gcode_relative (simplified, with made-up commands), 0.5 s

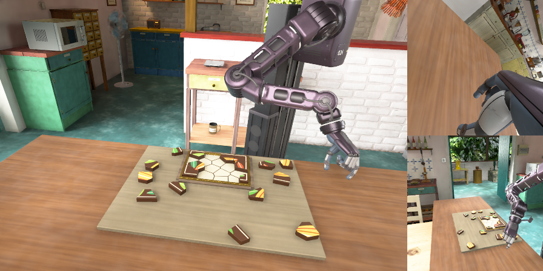R 308 -339 80, 2 -25 -97, 100 6 0, 32, tips 13 9 104, 13 70 105, 5 37 62, -8 34 56, -18 33 50. Base. Camera 445 -1028 497, -62 62 -48, 69 72 4

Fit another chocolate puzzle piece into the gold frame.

G91 G1 X-17.4 Y-73.2 Z3.3 A3.5 B0.4 C-3.0 S33.1
